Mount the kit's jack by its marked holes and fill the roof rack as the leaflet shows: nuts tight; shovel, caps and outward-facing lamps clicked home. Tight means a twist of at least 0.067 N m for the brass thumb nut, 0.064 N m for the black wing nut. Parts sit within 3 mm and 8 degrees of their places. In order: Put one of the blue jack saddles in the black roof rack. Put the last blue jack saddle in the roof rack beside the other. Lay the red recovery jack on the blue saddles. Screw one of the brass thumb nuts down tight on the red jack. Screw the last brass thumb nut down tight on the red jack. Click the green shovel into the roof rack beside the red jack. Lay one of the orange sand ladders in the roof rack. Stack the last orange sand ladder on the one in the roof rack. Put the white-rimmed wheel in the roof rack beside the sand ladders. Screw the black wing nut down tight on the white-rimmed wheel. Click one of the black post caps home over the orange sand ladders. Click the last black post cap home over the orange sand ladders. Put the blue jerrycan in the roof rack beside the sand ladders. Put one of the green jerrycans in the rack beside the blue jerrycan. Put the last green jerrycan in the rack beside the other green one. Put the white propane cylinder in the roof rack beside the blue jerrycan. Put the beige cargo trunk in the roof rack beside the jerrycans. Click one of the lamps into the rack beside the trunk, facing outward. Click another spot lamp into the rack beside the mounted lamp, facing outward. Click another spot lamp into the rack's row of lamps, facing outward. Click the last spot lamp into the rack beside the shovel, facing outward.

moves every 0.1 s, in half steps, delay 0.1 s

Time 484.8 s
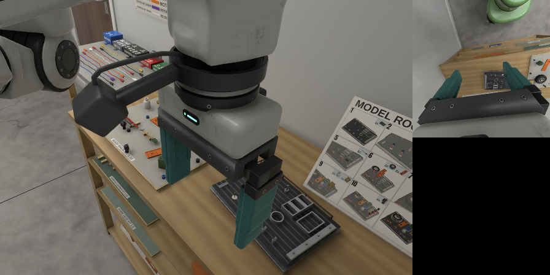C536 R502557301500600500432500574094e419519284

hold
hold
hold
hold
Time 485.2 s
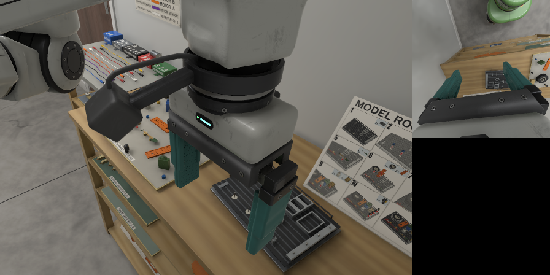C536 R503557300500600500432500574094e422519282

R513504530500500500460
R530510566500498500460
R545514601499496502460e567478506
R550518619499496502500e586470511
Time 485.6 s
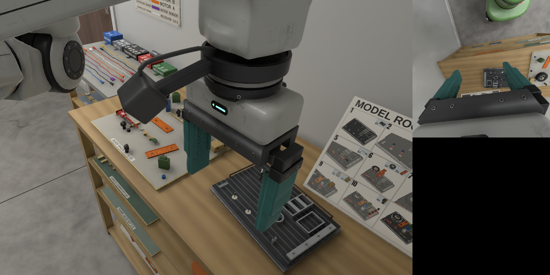C536 R507559309500600500432500573094e426519282

R549522629499496502460e597472516
R547524632499496502460e603476522
R543526633499496502460e612490527
R538528635499496502460e622514528
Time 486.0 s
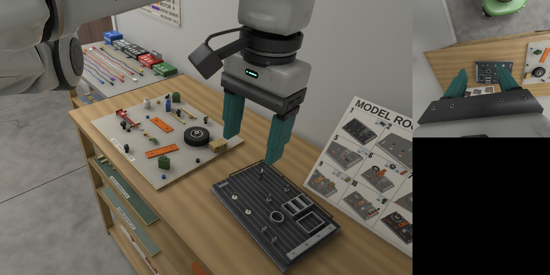C536 R517563336498600498430500571061e446513286

R531534634499496502468
R523538635499496502500
R513542634499496502500e613508559
R504544634499494502500e616530565
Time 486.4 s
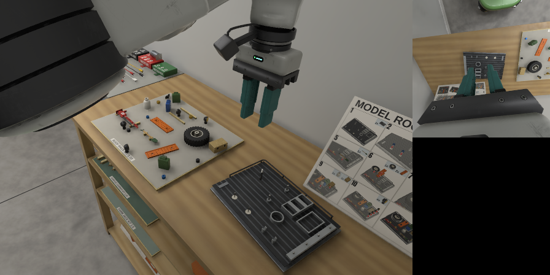C536 R522571365497600496428501569025e471514295

R497546633499494502500e613530578
R490546632497496503500
R483544631497496503500
R477544632499496502500
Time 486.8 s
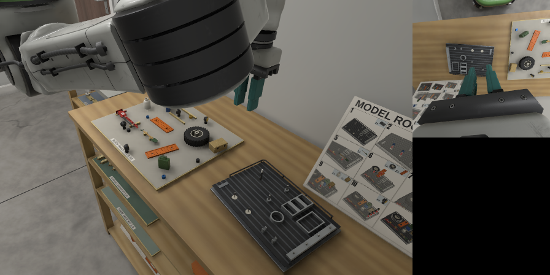C536 R521580393495600493425501566024e494518312

R470544631499496502500e575508614
R462542629499496502500
R454542625497496503500
R447542624497496503500
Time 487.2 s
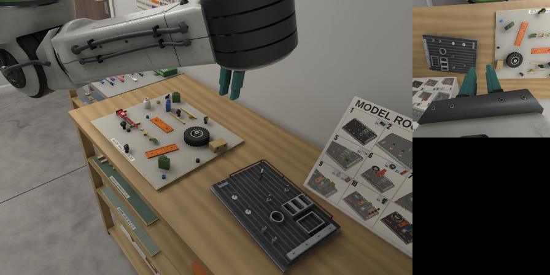C536 R513590420493599491423501564024e511520337

R440542620e537520631
R434540618499496502500e525518632
R428540615499496502500e517526632
R425540613497496503500e507532634
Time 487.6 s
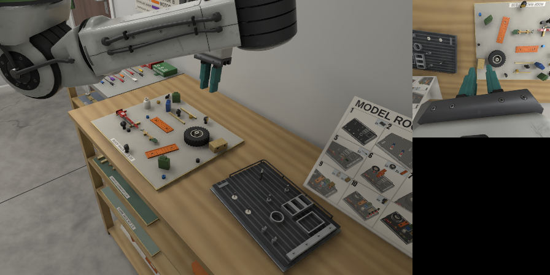C536 R500599445492599488421501562024e519525365

R422540610e496532632
R423538606500498503500e487534624
R435530586500496503500e482528602
R453522563e482520575
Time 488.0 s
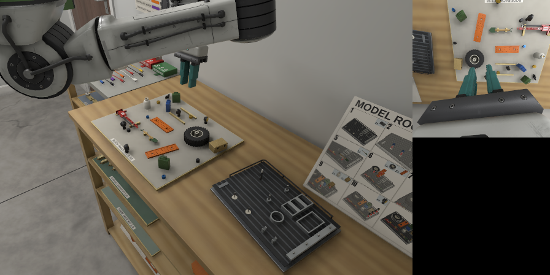C536 R483607467490599486420500560024e518531393

R477510533
R494504510
hold
hold
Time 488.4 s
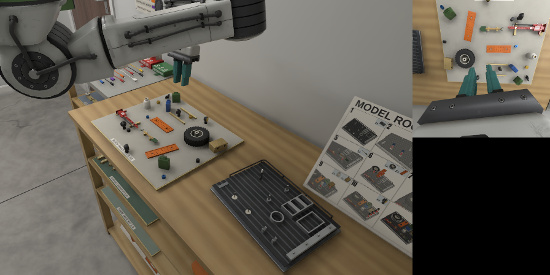C536 R478609473490599486420500560024e515534403

hold
hold
R501498498
hold
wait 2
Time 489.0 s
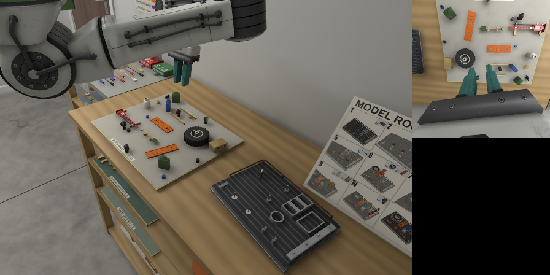C536 R479609473490599486420500560024e515534402

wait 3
R478516513504474501500
R453538526510446504500
R430558537513420503500e482544556
R419566543516404503500e476546564
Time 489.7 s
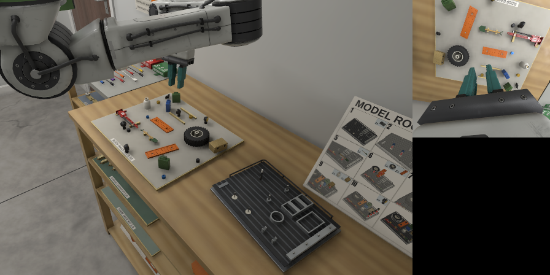C536 R472615477491599488407496537024e514538406

R410572548517394502500e467552574
R410574548517394499500
R411576550515394498500e452550575
R417578546511400496500e448546571
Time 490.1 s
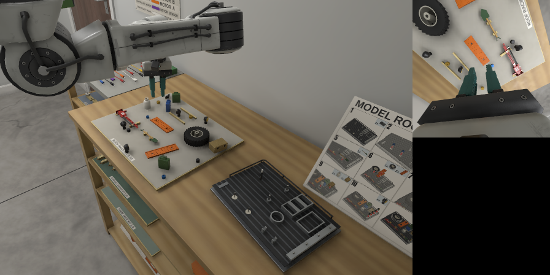C536 R454630486497600495407496462024e507548421

R443562532508432497500e459532552
R471542515505466497500
R492522506504488498500
hold
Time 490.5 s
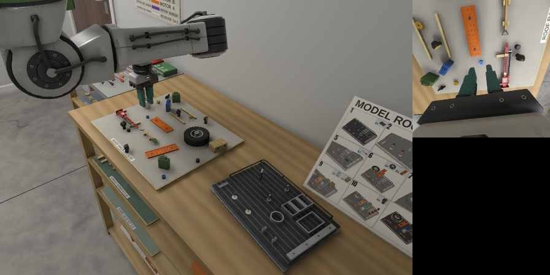C536 R443642491501600499432500427024e499556432

hold
hold
hold
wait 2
R500512500
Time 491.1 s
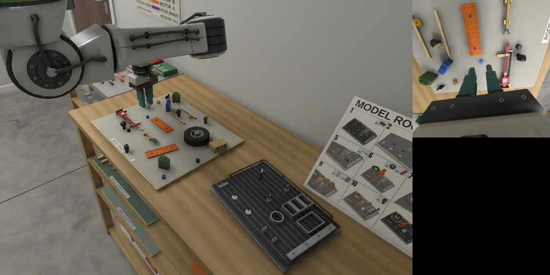C536 R443642492501600500432500427024e499556432

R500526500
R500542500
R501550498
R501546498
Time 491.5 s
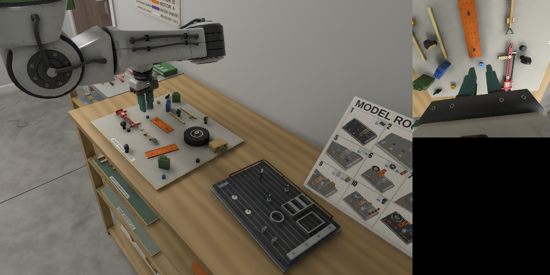C536 R443649492500600500432500427024e498560432

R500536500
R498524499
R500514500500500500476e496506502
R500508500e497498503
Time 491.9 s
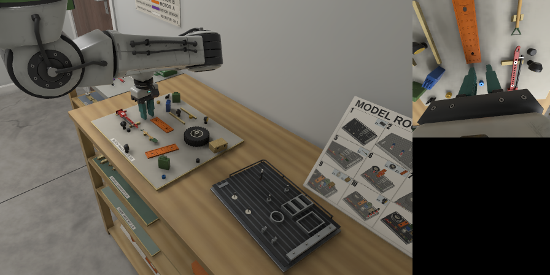C536 R443656492500600500432500427024e497566432

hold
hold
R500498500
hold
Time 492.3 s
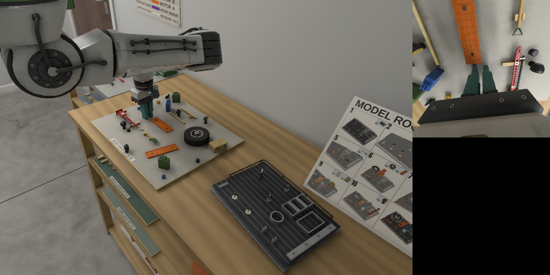C536 R443657492500600500432500427008e496565432

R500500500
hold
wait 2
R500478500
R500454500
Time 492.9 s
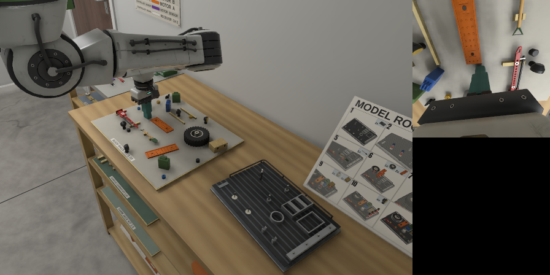C536 R443657492500600500432500427000e496565433

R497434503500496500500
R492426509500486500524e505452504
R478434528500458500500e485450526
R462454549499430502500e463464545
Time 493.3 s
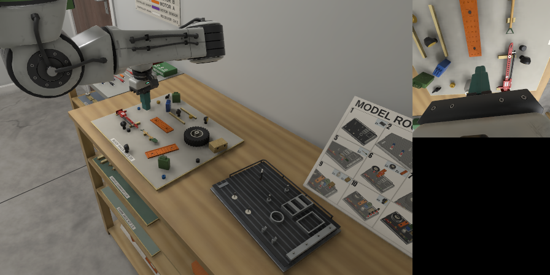C536 R443644493500600500435500424000e498558433

R452480561499414502500e448488553
R453498563500412500500e442498553
R465516546500434500500e453506541
R480522525500462500500e472510523
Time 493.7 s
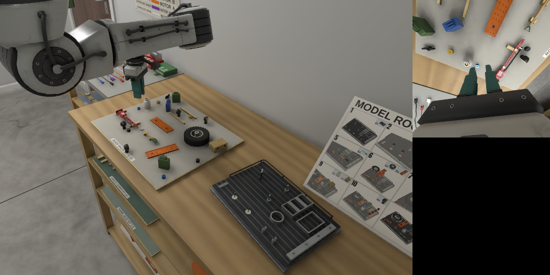C536 R434639504500600500486500401024e488554443

R494514510501484498500e488510508
hold
hold
hold
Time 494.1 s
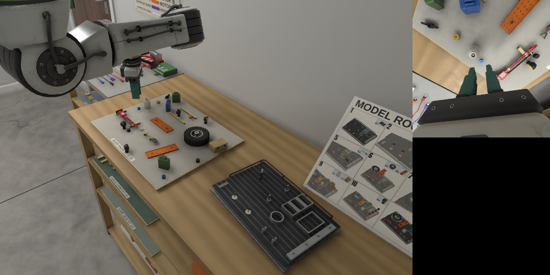C536 R431642508501600500504500400024e484555446

hold
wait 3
R501512498
R504526498
R504542498
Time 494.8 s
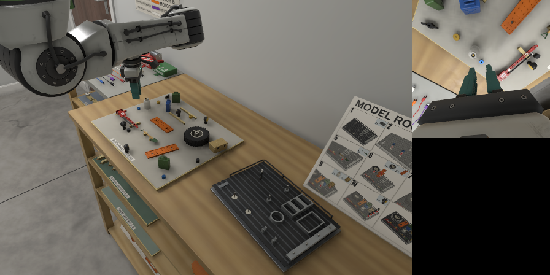C536 R431643507501600500503500400024e484556446

R501550498
R500546500
R500536500e493518502
R500524500e495508503
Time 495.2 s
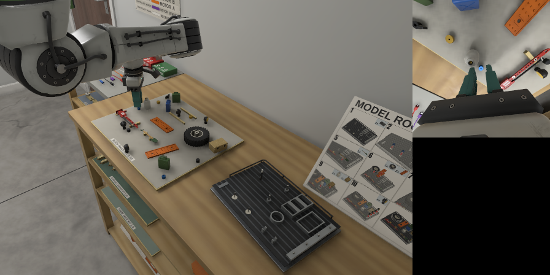C536 R432652507501600500503500400024e483563445

R498514499500500500476
R500508500
hold
R500502500
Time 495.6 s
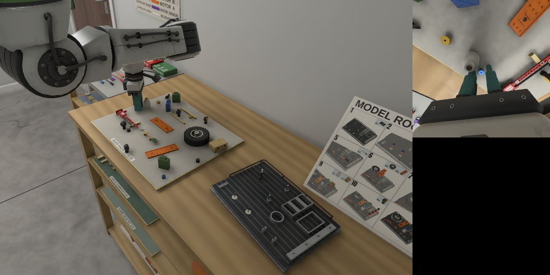C536 R432656507501600500503500400024e482564446

hold
hold
hold
hold
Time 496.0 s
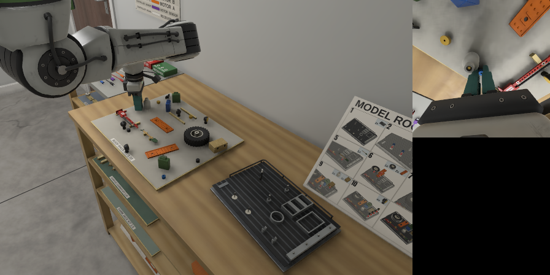C536 R432657507501600500503500400011e482564446

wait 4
R500476500
R501452498
R503430497
R508422488500504500500e525450487
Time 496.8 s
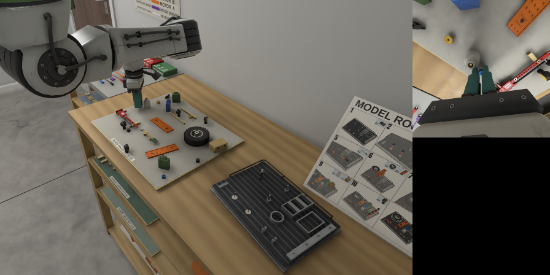C536 R432652507501600500503500400010e483562446

R531432455499516502500e550450464
R556452424499528502500e572460436
R574476400499536502500e587476414
R578490393500540500500e584484401
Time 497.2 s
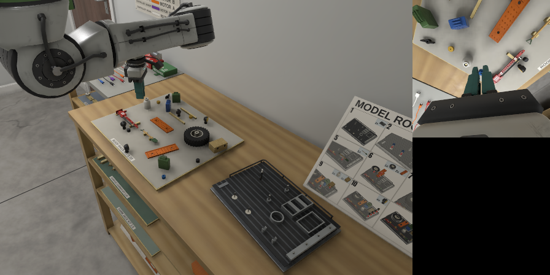C536 R438638499500600500493500400010e493552438

R581502387498540499500e578494393
R582494388498540499500e569484388
R582498388499542502500e562490381
R581498390499542502500e554488375
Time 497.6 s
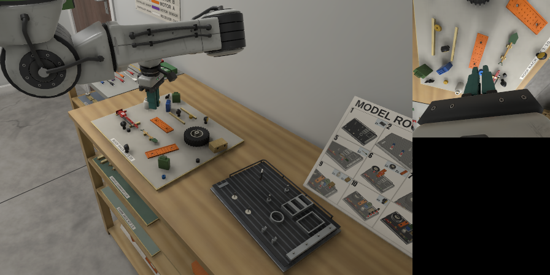C536 R455637477501600500464501407010e510549416

R579498389499540502500e545488367
R581498390500540500500e534484362
R581498390498540499500
R581496390498540499500
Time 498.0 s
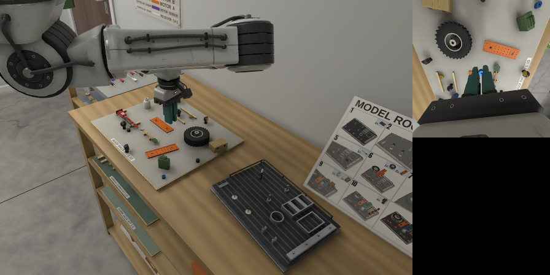C536 R473636454500600501438500421010e520547388

R581496390500540500500
R581496390500542500500e485474359
R581498390498542499500
R581496390497540500500
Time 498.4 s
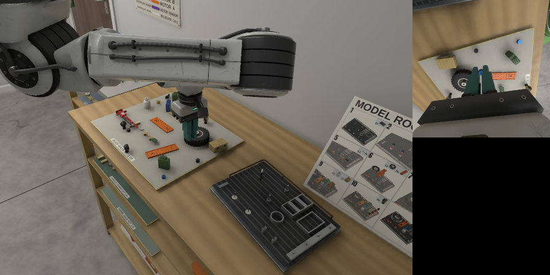C536 R491636431500600501418500443010e521543357

R581496390499540502500
R581496390500540500500e449476389
R581498390500540500500e447470403
R577504394500538500500
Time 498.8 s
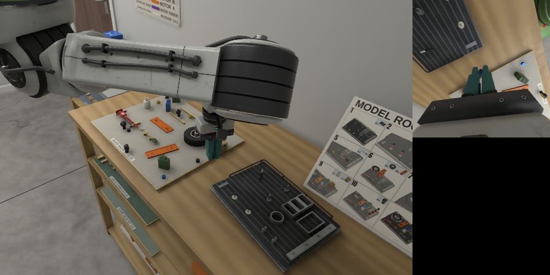C536 R508635408500600500405500470010e512538331

R561526418498530499500
R540550445498522499500
R521554473
R506542490
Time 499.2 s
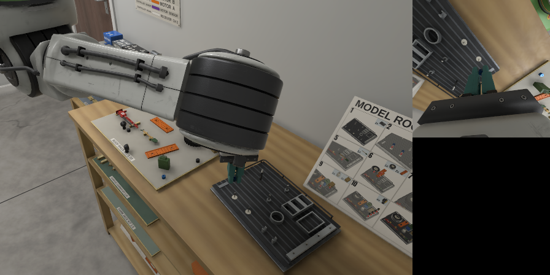C536 R521640391500600500400500492010e505538318

R500522500
R499508502
R500500500
hold
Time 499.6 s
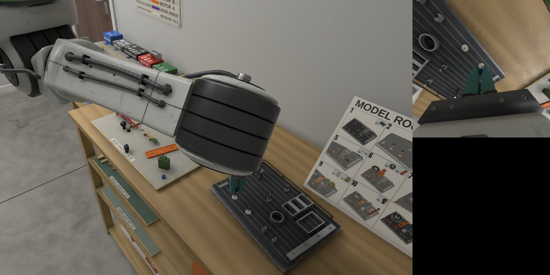C536 R522646389500600499400500493010e505543318

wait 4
R500500500
R499502502
R499506502
R500506500
R498506499
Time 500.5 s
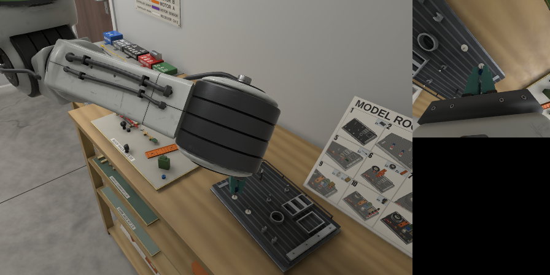C536 R522647390500600499400500493010e505544318

R498506499
R500508500
R500508500
R500510500
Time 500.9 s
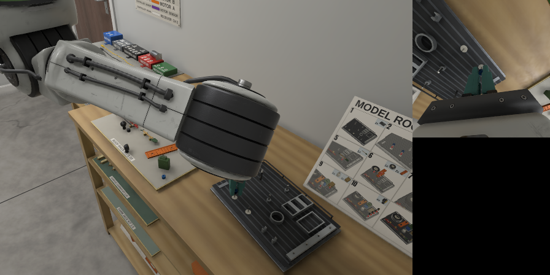C536 R522649389500600499400500493010e505545318

R500510500
R500510500
R500510500
R500512500
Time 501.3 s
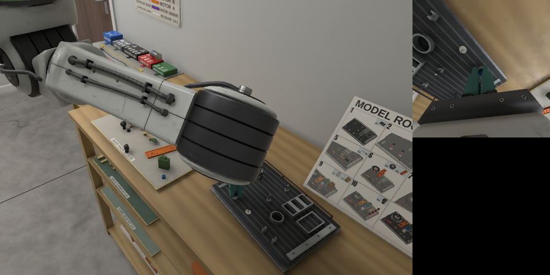C536 R522651389500600499400500493010e505547318

R500512500
R500510500
R500506500
R500504500
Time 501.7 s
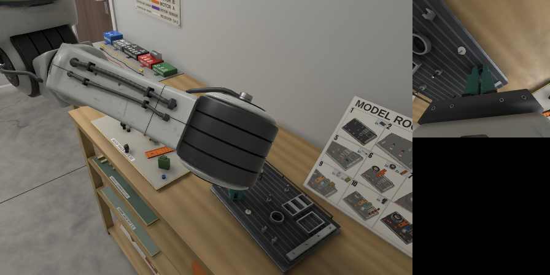C536 R522653389500600499400500493010e506549318

hold
hold
R500500500500502500510
R500500500500502500508
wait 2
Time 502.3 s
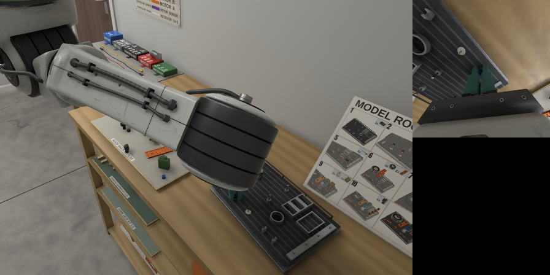C536 R522653389500600499400500494010e506550319

hold
hold
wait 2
R499480502e503476500
R499456502
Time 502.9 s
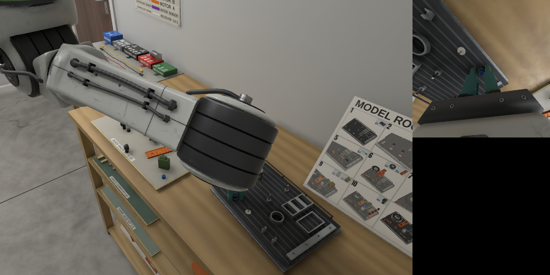C536 R522653389500600499400500494018e506550319

R500434500
R498426499
R498434499
R500452500
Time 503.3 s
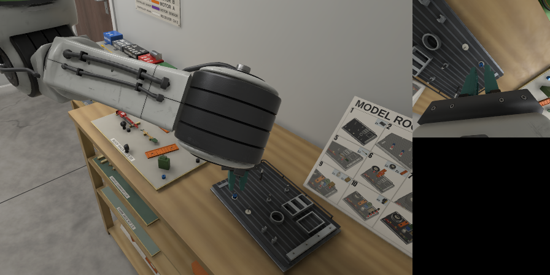C536 R522641390500600500400500494018e504539318

R500474500
hold
hold
hold
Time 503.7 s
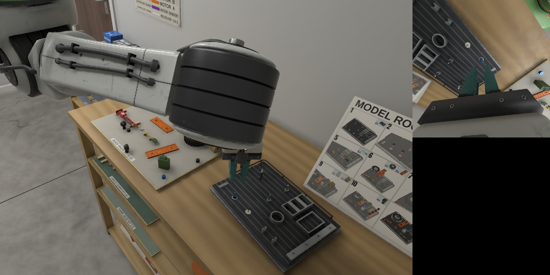C536 R522635390500600499400500494018e503534317

hold
R500500500
B497506500
B493516500
B488526500
B484534500
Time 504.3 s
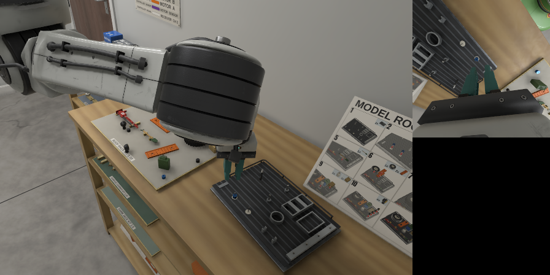C536 R517635392500600499400500494018e500534319

B482538499
B482540499
B483538500
B485532500
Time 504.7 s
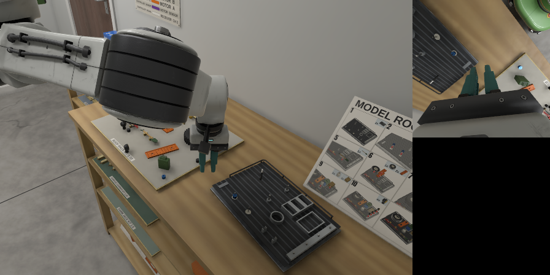C536 R500635399500600499400500494018e483534325

B489524500
B494513500
hold
hold
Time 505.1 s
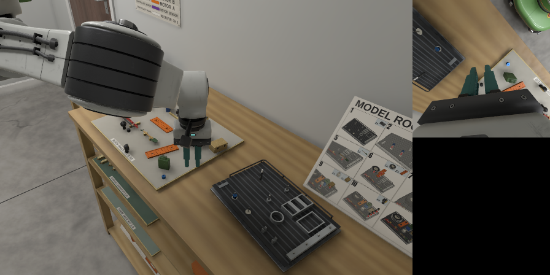C536 R492635402500600499400500494018e473534330

hold
hold
hold
R469504510500500500506
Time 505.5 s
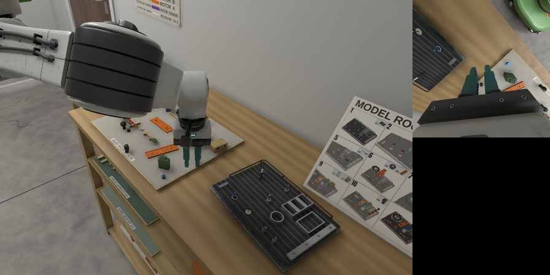C536 R492635402500600499400500494018e473534330

R438510522500502500500
R407518533
R397524535500504500500
R422526528
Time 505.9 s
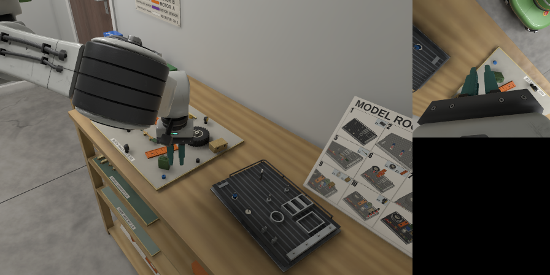C536 R477638407500600499400500495019e474538330

R460526515
R485516505
hold
hold
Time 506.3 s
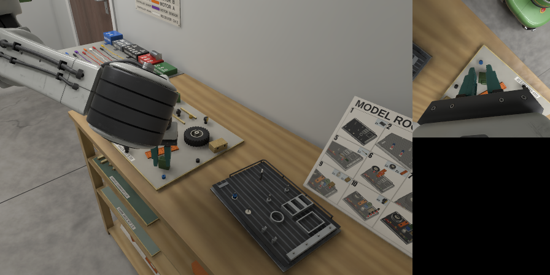C536 R469642410500600499400500496024e476547332

hold
hold
hold
R500500500
R499500502
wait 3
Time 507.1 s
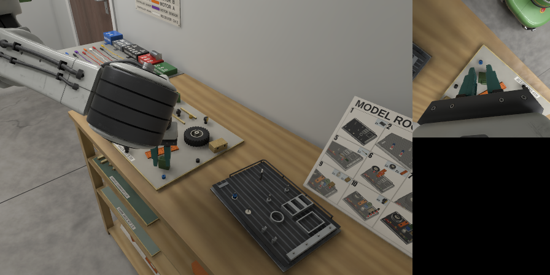C536 R469642410500600499400500496024e476547332

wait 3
R500512500
R503526500
R503542500502500501500
R501552498e500536503
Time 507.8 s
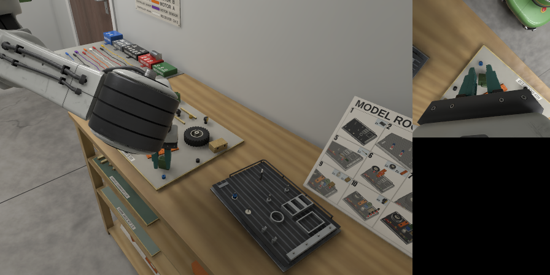C536 R469646410500600500400500496024e476549333

R500548500
R500534500
R500522500
R499514502501500498476
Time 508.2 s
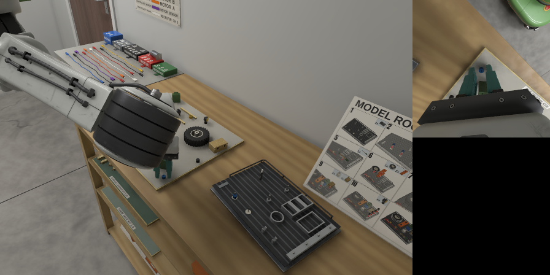C536 R470655410499600500400499497024e476556333

R500510500
hold
hold
R500500500
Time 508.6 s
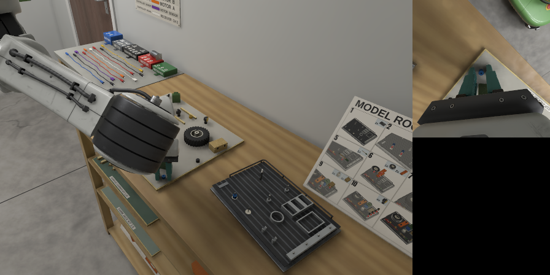C536 R470657410500600501400500497024e476559333

hold
hold
hold
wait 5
R500476500
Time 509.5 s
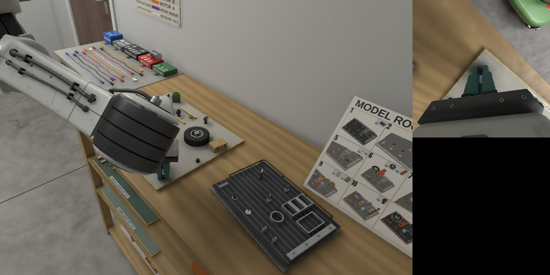C536 R470657410500600501400500497011e475559333

R500450500
R505426497
R516418490
R555432468499498502500
